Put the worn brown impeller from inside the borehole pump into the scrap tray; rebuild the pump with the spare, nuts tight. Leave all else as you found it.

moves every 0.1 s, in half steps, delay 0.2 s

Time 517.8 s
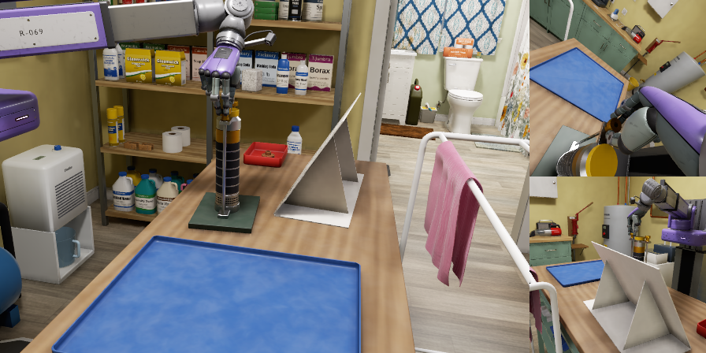C520 R480551510500600500476500403021t516529623i524565623m506565623r492528565l483531556e458504531

R497498497500394500500t500499500i500501500m500501500r500500499
R496498499501388499500t500496500i500504500m500505500r500500499l500500501
R496498499501386499500t499494500i500506500m500506500r500501504l500500506
R497496497500386497500t499496499r500501507l500499507
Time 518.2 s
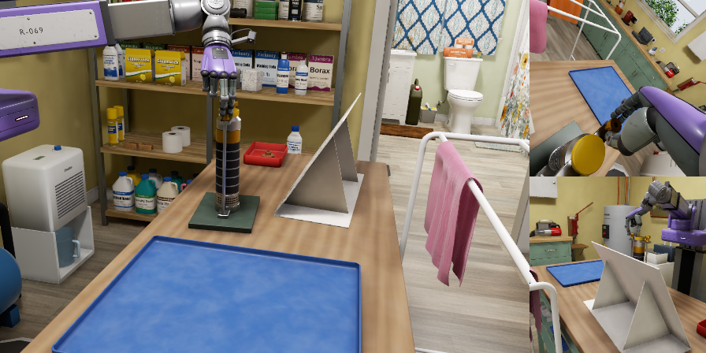C520 R480551510499600500540501408024t516527623i524566623m506566623r492528566l483531557e440504525

R499496499501388496500t499499499i500502500m500502500r500501505l499501507
R499498499503388497500r500501503l500500504
R497498497503386497500r499501503
R498496496503386497500l500501502
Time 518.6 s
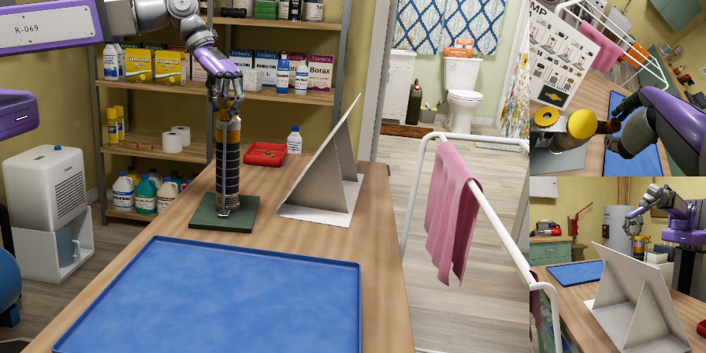C520 R480551510498600499593501464034t515523622i524572623m506572623r492529572l483531564e428505510

R498496496503386497500r499501503l500501503
R500496497503384500500r500501503
R500498497503388500500l500501502
R501498499503396500500l500501502
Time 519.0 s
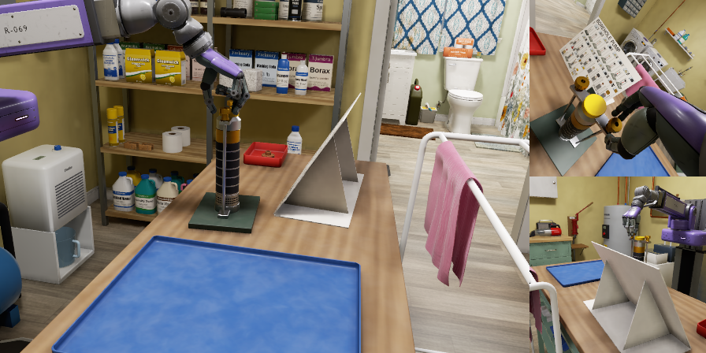C520 R480551510499600499591501542033t515523622i524571623m506572623r491531576l482531567e433505494

R500498497503412500500l500501503
R500496497504446501500
hold
hold
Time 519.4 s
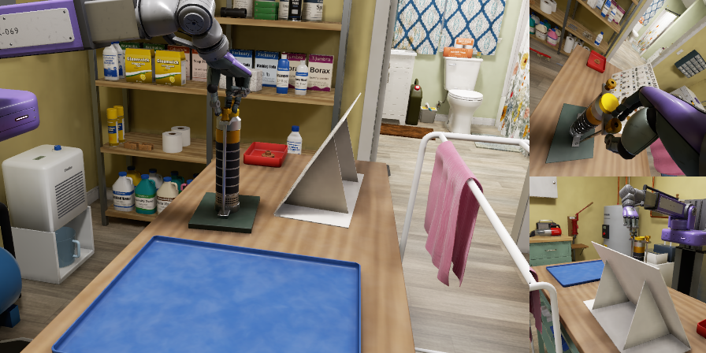C520 R480551509500600499546501589033t515523622i524571623m506572623r491531578l482532569e447504485

Rl500500501
R499498499500500500500
Rt500503500i500495500m500496500
Rt500506500i500494500m500494500
Rt500509501i500493500
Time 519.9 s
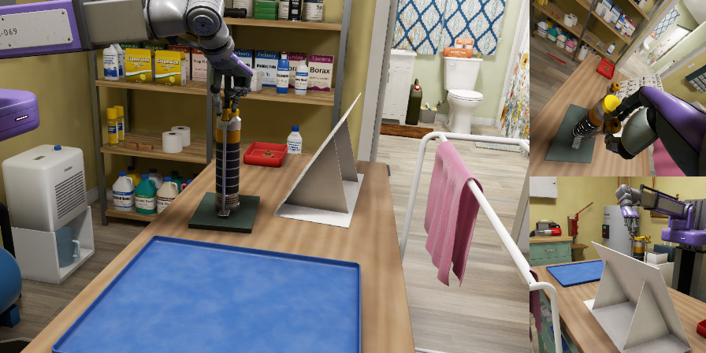C520 R480551509500600500542500591033t515523622i524571623m506572623r491531578l482532570e447504485

Rt500504500i500494499m500494499
Rt500499500i500498500m500499500
Rt501505498i499496499m500497499r500500498l501500500
Rt501512496i499493499m500495498r500499496l501499497
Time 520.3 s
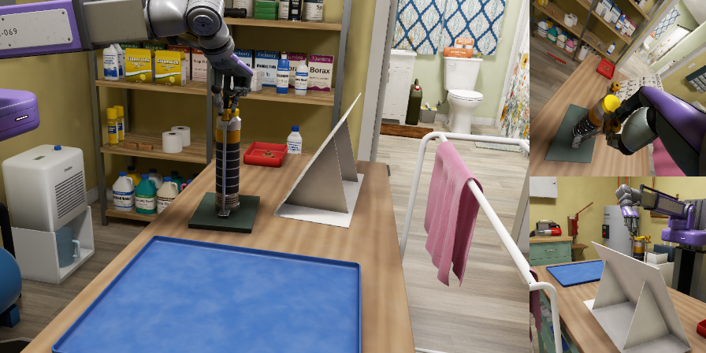C520 R480551510500600500542500591023t515528622i524565623m506565623r491531578l482532570e447504485

Rt502515495i499492498m500493497l501499496
R497498497500518500500i499492498r500499496l501499496
R496500499500550500500t502515495i498491498m499493498r500499496l502499496
R496498499500580500500r500499496l502500496
R496498499500602500500r500499496l501500496
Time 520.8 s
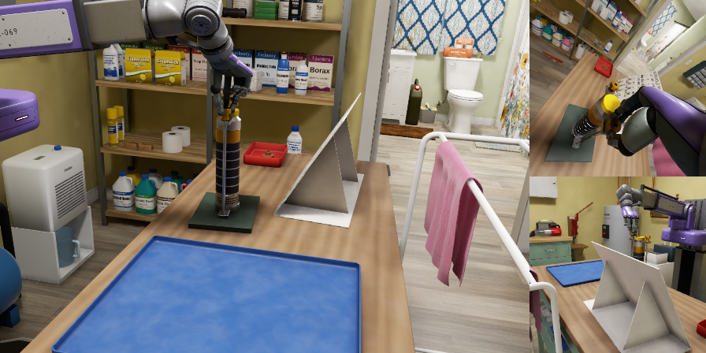C520 R480551509499600500555500584019t515530621i524564623m506564622r492530574l483531565e444505486

R499500499499612499500t502514496r500499496l501499496
R497500500499614499500i499490498r500499496l500500497
R497498500499614499500r500499496l500500497
R499498499499614499500r500499496
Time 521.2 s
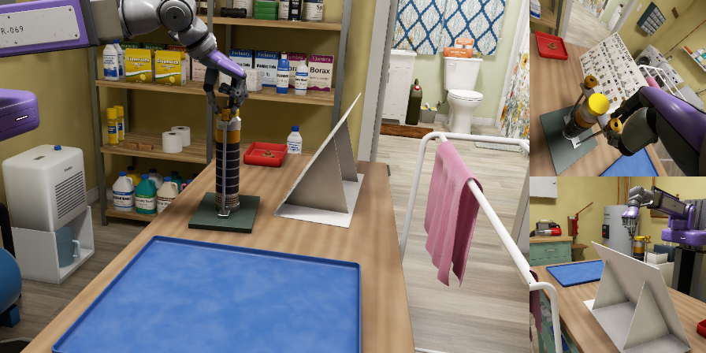C520 R480551510499600500597501525019t515530621i524564623m506564623r492529570l484530560e430505498

R499498499499616499500m500492497r500500496l500501498
R497498497497616500500
R497498497497616500500
R497498497497616500500r500500497
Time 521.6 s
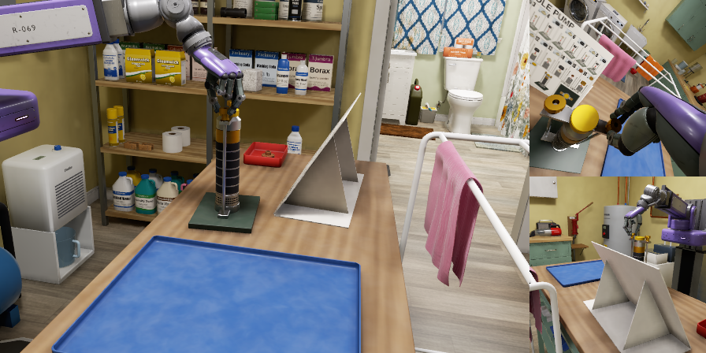C520 R480551510499600501585501448019t515530622i524563623m506564623r492529566l483531557e430505516

R497498497497614500500
R499498499499614501500
R499498499499610501500
R499498499499598504500
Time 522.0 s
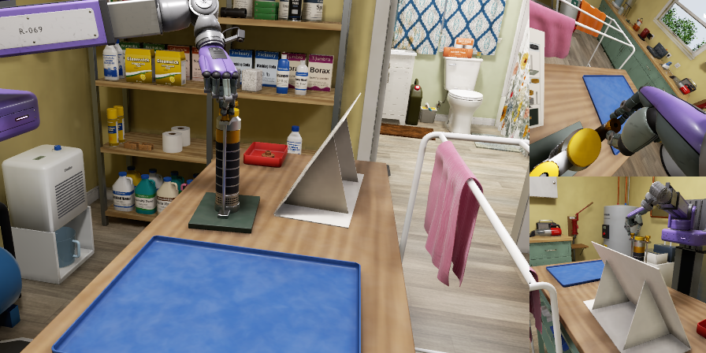C520 R480551510501600501521501402019t515529622i524563623m506564623r492528564l483531556e446504529

R497498500499570504500
R497498497500536503500
hold
Rt503515495i498492498m500494498
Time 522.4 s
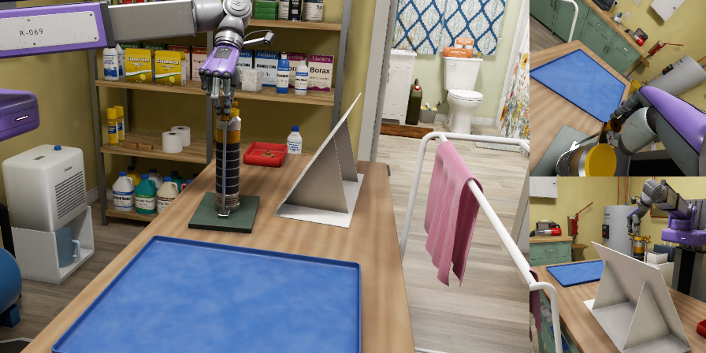C520 R480551509500600500471500404019t515529622i524563623m506564623r492528564l483531556e460504531

R497498500
Rt502512497i499494499m500496499
R496498499500498500500t500504499i500497499m500498499r500500499
R496498499500490500500t499499500i500499500m500500499r500500499
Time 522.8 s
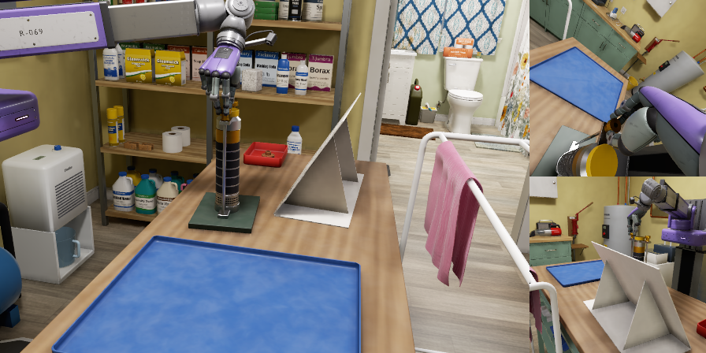C520 R480551510500600500470500404019t515529622i524564623m506564623r492528564l483531556e461504531

R499498499500464500500t499499500i499500500m500501500r499500500
R499498499500432500500t499499500i500501500m500501500r499500500
R497498497501408499500m500501500r500500499
R496498499501392499500t500497500i500503500m500503500r501500500l500500501
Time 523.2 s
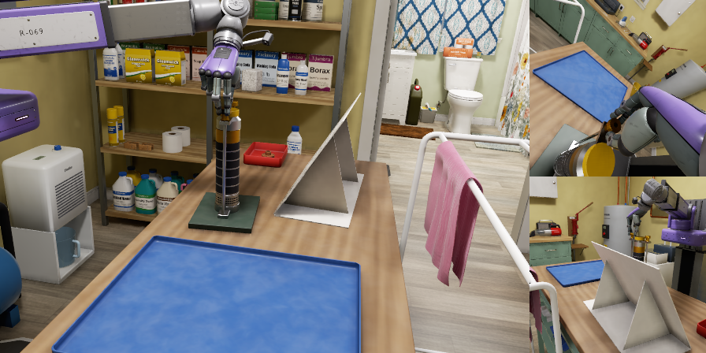C520 R480551510499600500494500400023t515527622i524565623m506565623r492528565l483531556e455504531

R497498497500386497500t500494500i500508500m500507500r500500503l500499504
R499496499500386497500t500496500i499509499m500506500l500499507
R497496497500386497500i499504499r499502509l500500506
R497498497501386499500l499501509
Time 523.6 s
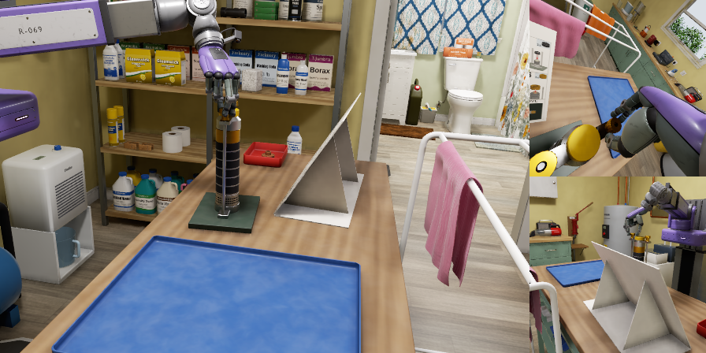C520 R480551510498600500565501424033t515523622i524572624m506571623r492528568l483531559e436505522

R497498497503386497500t500501500r500501505
R500496497503386497500i500499500r500501503l500501504
R498496496503386497500r500501503l500501502
R498496496503386497500l500501502
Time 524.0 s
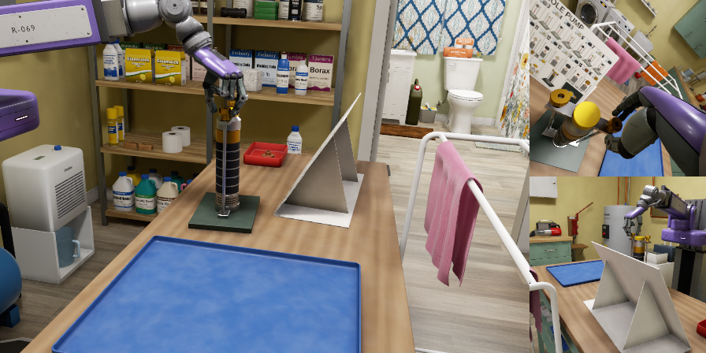C520 R480552510498600499600502493034t515523622i523572623m506572623r492530575l482531567e428505506

R500496497504386498500l500501502
R500496497504390498500l500500503
R500498497503396500500l500500502
R500498497503412500500
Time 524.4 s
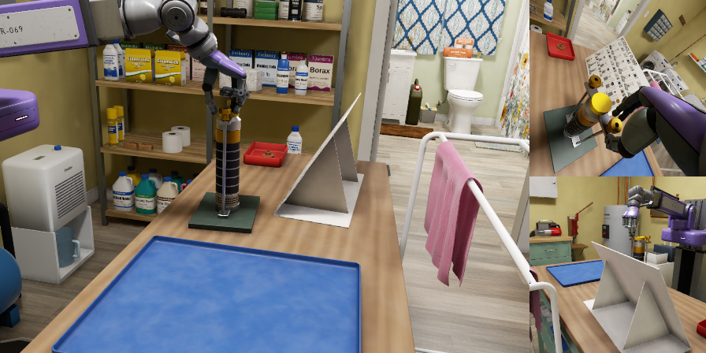C520 R480551510499600499575501566033t515524622i523572623m506572623r491531578l482532569e437505491

R500498497503444500500
hold
hold
hold
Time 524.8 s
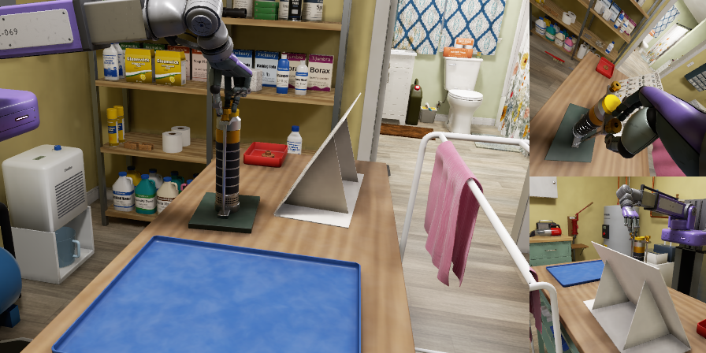C520 R480551510500600500542500591033t515524622i523571623m506572623r491531578l482532570e447504486

Rt500504500i500498500m500497500
Rt500506500i500495500m500494500
Ri500492500m500491500
Rt500505500i500492500m501495500
Rt500500499i500496500m501495500
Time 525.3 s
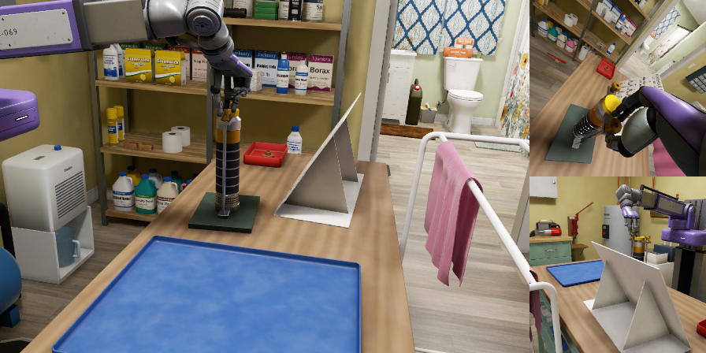C520 R480551510500600500542500591026t515527622i523568623m506568623r491531578l482532570e447505485

Rt500504499i500500499m500498500
Rt501510497i500498499m499496498r500499497l501500498
R497498497t502516495i499495499m499494497r500499496l502499496
R497498497500518500500t502517495i499494499m500493497r500499496
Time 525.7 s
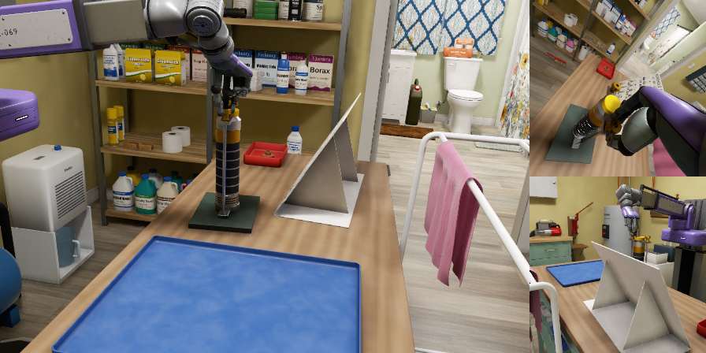C520 R480551510500600500542500591022t515528622i524565623m506565624r491531578l482532570e447505485

R499498499500550500500i499493499m500492497r500499496l502499496
R499498499500580500500t501515495m500491497r500499496l502500496
R499498499500600500500r500499496l501499496
R499498499499610499500i499493498r500499496l501499496
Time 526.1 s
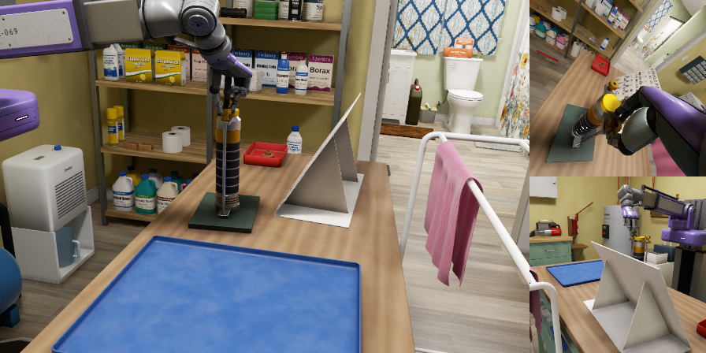C520 R480551510499600500561500579020t515530622i524565623m506565623r492530574l483531565e440505488

R499498499499614499500r500499496l500499496
R499498499499614499500r500499496
R497498497499614499500r500499496
R497498497499614499500r500500496l501501499
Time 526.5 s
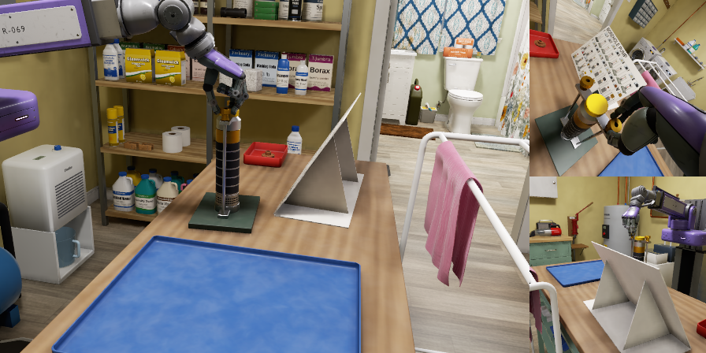C520 R480551510499600501599501514020t515530622i524564623m506565623r492529569l484530560e428505503

R499498499497614500500
R499498499497614500500
R497496497497616500500t502514495r500500497l500501499
R497498497499616501500
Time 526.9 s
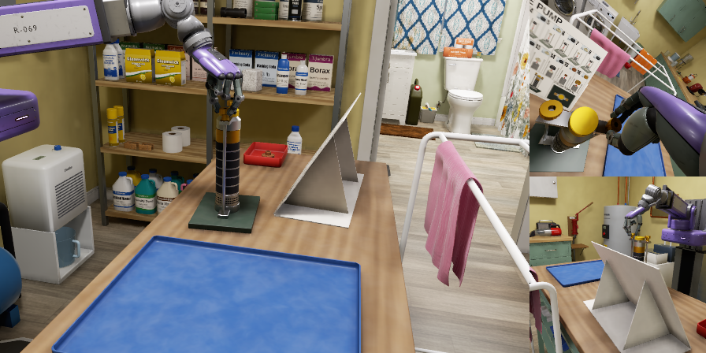C520 R480551510500600501580501440020t515530622i524565623m506565623r492528566l484530558e433505520

R497498497497616503500
R499496499497610503500
R499496499497596503500
R497496497500570503500
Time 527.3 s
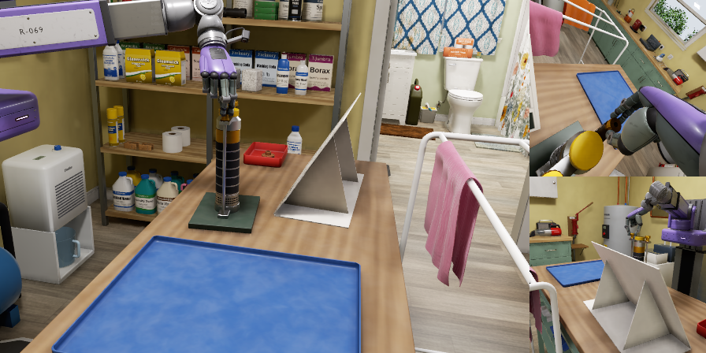C520 R480551510501600501511501401020t516530622i524565623m506564623r492528565l483531556e451504530

R497496497500536503500
hold
hold
Rt500512497i499495499m500494498
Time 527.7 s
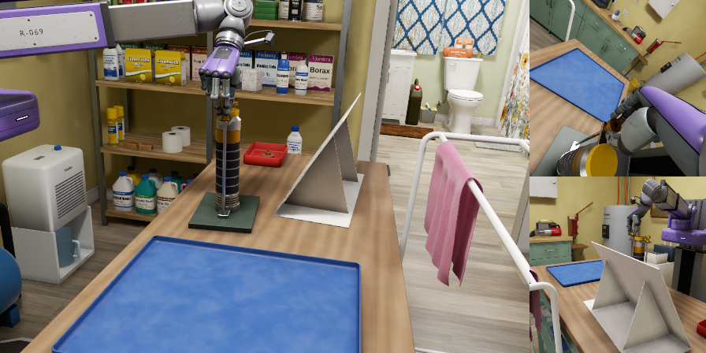C520 R480551510500600500471500404020t516529622i524564623m506564623r492528565l483531556e460504531

R497496497500492500500t500504499i500498500m500498499
R497496497501464499500t500499500i500501500m500501500r500499500
R496496499501432499500r500500501
R496498499500406500500t500499500i500501500m500501500r500501500
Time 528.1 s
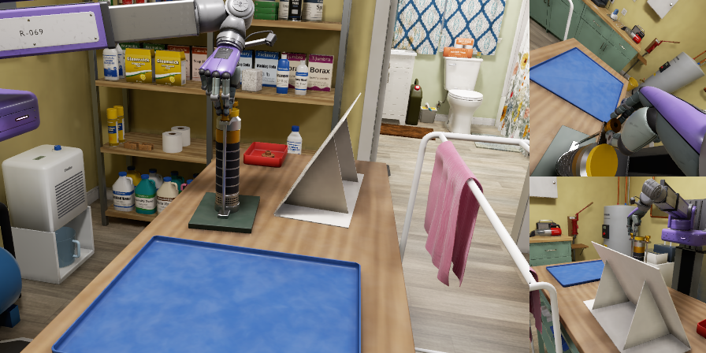C520 R480551510500600500475500403021t516529622i524565623m506565623r492528565l483531556e458504531

R497498497500392500500i500501500m500501500r500500499
R499498499501386499500t500497500i500503500m500504500r500500499
R499498499501386499500t499495500i500506500m500506500r500500503l500499504
R496498499500386497500t499496500i500505500r499501506l499500504
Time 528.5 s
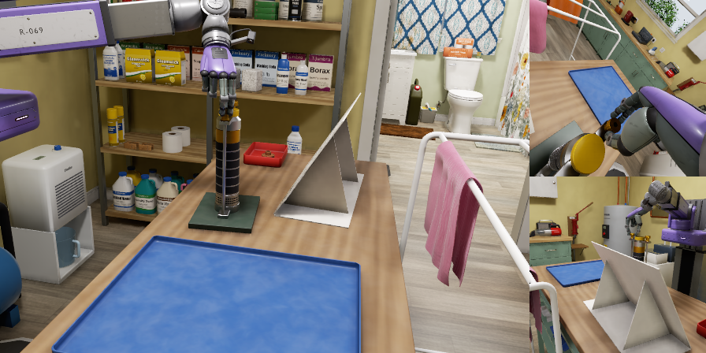C520 R480551509499600500540501408024t516527622i524566623m506566623r492528565l483531557e440504525

R497498497501386496500t499498500l499501507
R497496497503386497500l500500505
R499496499503386497500r500502507l500501509
R500496497503388497500i499500500r500502506l500500506
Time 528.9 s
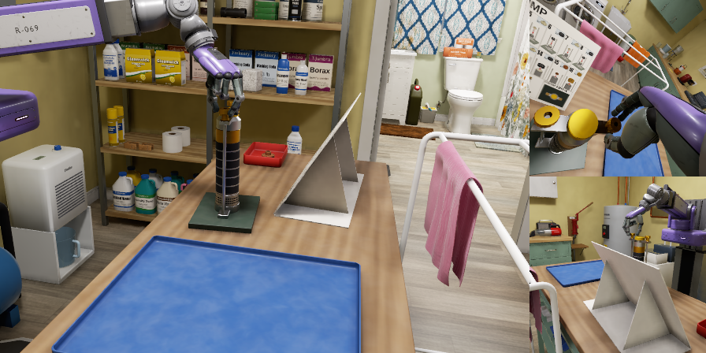C520 R480552510498600500594501465033t516523622i524572623m506572623r492529571l482531562e428505510

R500498497503388497500
R500496497504386498500r500501502l500501502
R500496497503388500500l500501502
R500496497503396500500l500501502
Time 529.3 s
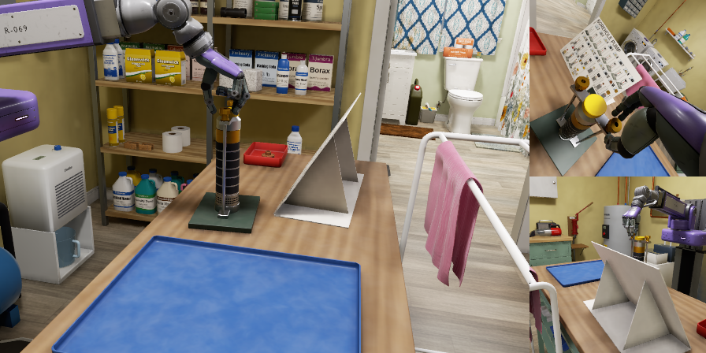C520 R480551510499600499591501541034t515523622i523572623m506572623r492531577l482531568e433505494

R500498497503412500500
R500498497503446500500
R499498499503478500500
hold
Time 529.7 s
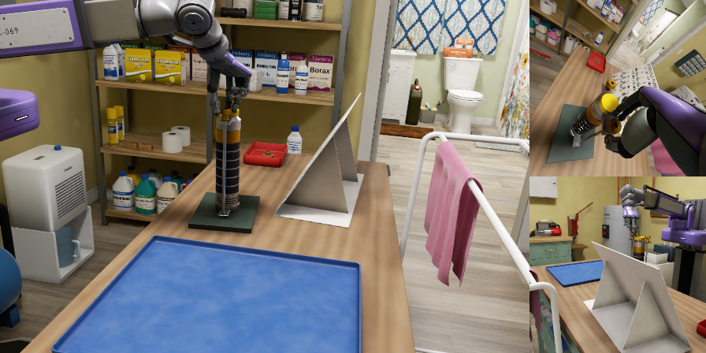C520 R480551509500600499546501589034t515523622i523572623m506572623r492532578l482532570e447504486

hold
hold
Rt500504500i500498500m500496500
Rt500508500i500494500m500492500
Rt500506500i500491500m500494500
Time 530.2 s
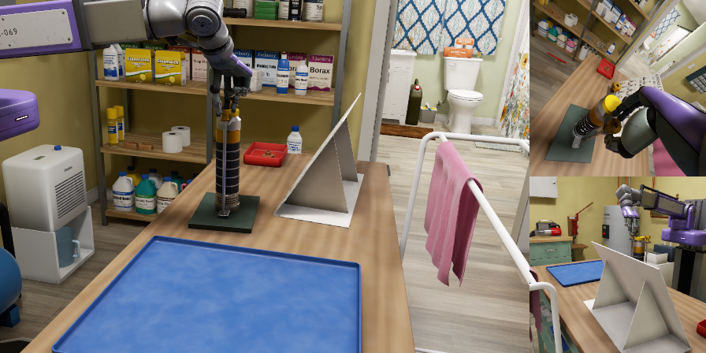C520 R480551510500600500542500591033t515524622i523571623m506571623r492532578l482532570e447504485

Rt500505500i500496500m500494500
Rt500500499i500495500m500499500
Rt500505499i500498500m500497499
Rt500511497i500495499m500494498r500499496l501500498
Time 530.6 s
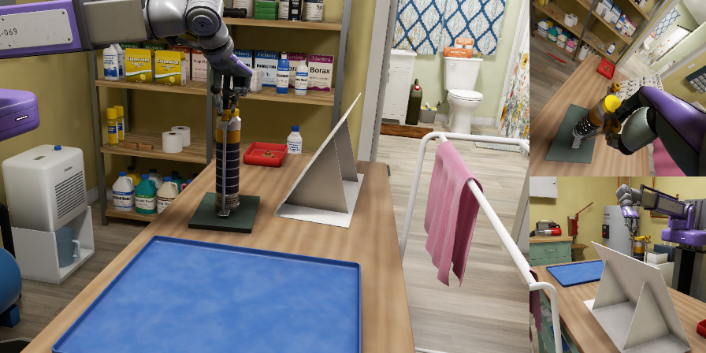C520 R480551510500600500542500591022t515528623i523565623m506566624r492532578l482532570e447504485

Rt501516495i499493499m499492497l501499496
R499498499500518500500t501516494i499492498m499491496r500499496l502499496
R499498499500550500500t501516494i499491498m499490496r500499496l501499496
R499498499500580500500r500499496l501499496
